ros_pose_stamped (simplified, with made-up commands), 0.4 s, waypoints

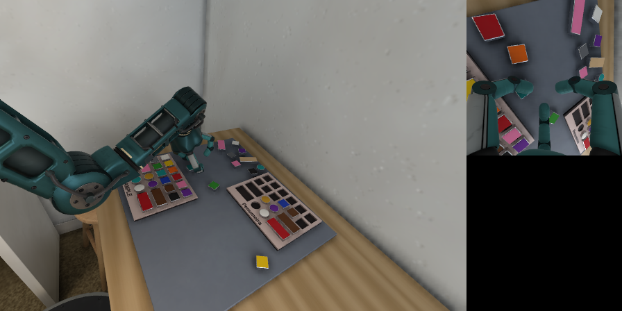R 523 185 43, 46 3 -89, 59 -76 28, 40, tips 0 -28 137, 25 14 137, -24 14 136. Base. Camera 283 -324 476, 47 66 -58, 86 -50 12
pose: {position: {x: 0.5225, y: 0.1846, z: 0.0431}, orientation: {x: 0.908, y: 0.343, z: 0.230, w: 0.068}}
gripper: {position: 0.0395}
thumb: {thumb_x: 0.0000, thumb_y: -0.0282, thumb_z: 0.1367}
index: {index_x: 0.0245, index_y: 0.0141, index_z: 0.1370}
middle: {middle_x: -0.0239, middle_y: 0.0138, middle_z: 0.1364}
base: {forward: 0.0000, left: 0.0000, turn_left: 0.000}

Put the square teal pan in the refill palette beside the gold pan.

pose: {position: {x: 0.5068, y: 0.1961, z: 0.0364}, orientation: {x: 0.934, y: 0.298, z: 0.194, w: 0.044}}
gripper: {position: 0.0396}
thumb: {thumb_x: 0.0000, thumb_y: -0.0287, thumb_z: 0.1367}
index: {index_x: 0.0247, index_y: 0.0141, index_z: 0.1369}
middle: {middle_x: -0.0245, middle_y: 0.0144, middle_z: 0.1371}
